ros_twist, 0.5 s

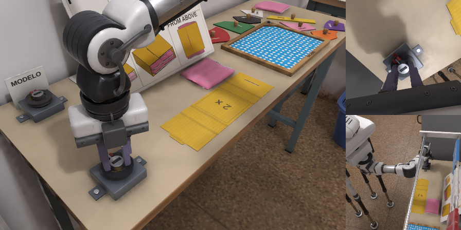R 522 428 49, 1 0 -100, -7 -100 0, 25. Camera 188 485 430, 69 -34 -64, -43 -90 2

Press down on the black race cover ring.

twist: {linear: {x: 0.000, y: 0.000, z: 0.018}, angular: {x: 0.01, y: -0.01, z: 0.01}}
gripper: {position: 0.047}
